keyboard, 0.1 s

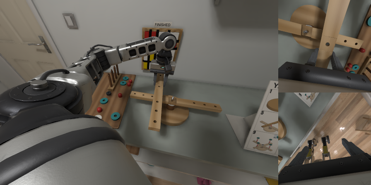R 361 205 -9, 0 100 0, 65 0 -76, 110. L 111 316 435, -1 100 0, -98 -1 22, 40. Base. Head 49 41. Camera 473, 0 66 75, 100 0 0

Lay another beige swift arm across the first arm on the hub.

L> d12 f3 s5 x10
